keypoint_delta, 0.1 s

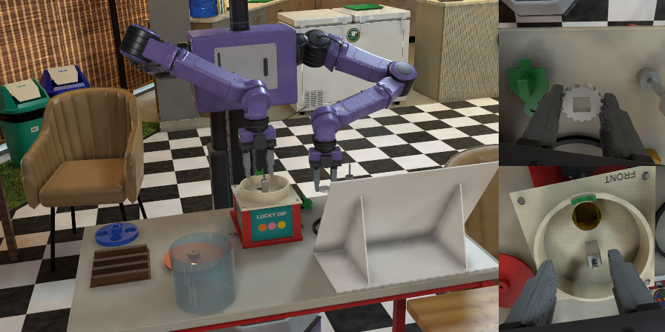R -4 583 1467, 1 100 -1, 98 0 19, 53. L 197 709 1629, 0 100 0, 100 0 -1, 40. Base. Camera 770, -2 36 93, 100 5 0

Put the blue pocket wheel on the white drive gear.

R436475501494500501503500502 L465443470491500501511500501 B500500500
